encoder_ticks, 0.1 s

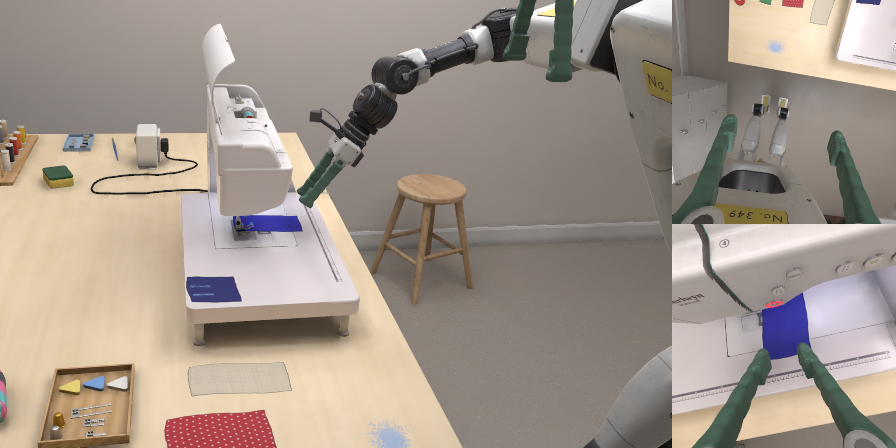R joints 42 84 -35 99 -38 -14 96, 558 -637 909, 56 -3 -83, -6 -100 -1, 38. L joints 169 -5 -88 93 -81 53 -167, 349 -64 1328, 0 0 -100, 0 -100 0, 124. Torso joints 476. Camera 842 891 1517, -21 -89 -40, -98 20 6
2524,3004,1651,3169,1619,1886,3146,38,3976,1995,1044,3107,1123,2652,148,124,476

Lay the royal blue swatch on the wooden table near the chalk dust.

2523,2999,1652,3166,1626,1878,3143,38,3976,1994,1044,3107,1123,2652,148,124,476
